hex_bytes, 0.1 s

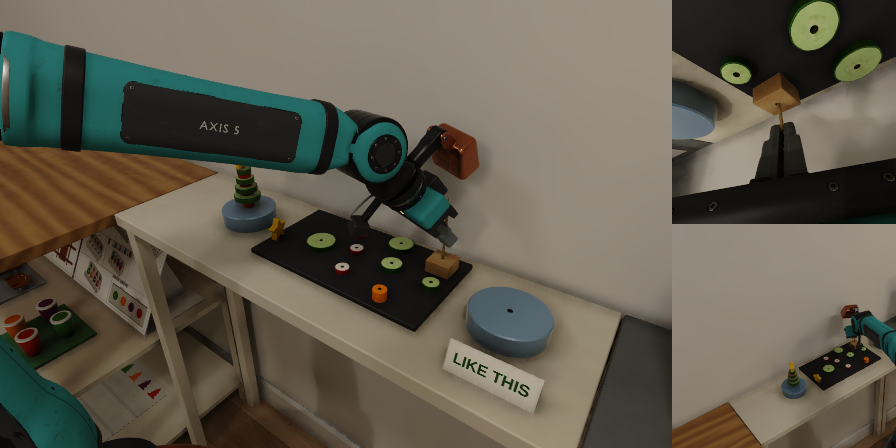R 163 358 586, 59 77 26, -44 4 90, 3. Camera 429, -1 49 87, 100 3 0

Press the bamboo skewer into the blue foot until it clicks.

800800800800800800FFF
